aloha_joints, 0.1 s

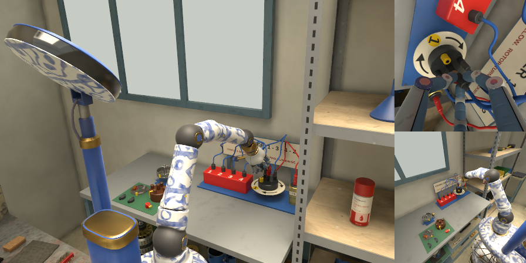R joints -11 26 -23 91 21 29 -16, 692 -62 174, 60 -7 -79, 79 -5 61, 13, tips 0 -14 146, 13 6 146, -12 7 146. Torso joints 479. Base. Camera -582 -553 879, 78 52 -36, 53 -84 -5
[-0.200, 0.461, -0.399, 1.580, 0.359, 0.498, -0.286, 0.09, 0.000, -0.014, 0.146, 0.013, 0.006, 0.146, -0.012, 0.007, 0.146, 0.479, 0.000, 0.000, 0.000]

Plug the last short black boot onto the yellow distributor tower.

[-0.200, 0.471, -0.401, 1.573, 0.361, 0.505, -0.276, 0.00, 0.000, -0.005, 0.142, -0.001, 0.000, 0.138, 0.001, 0.001, 0.139, 0.479, 0.000, 0.000, 0.000]
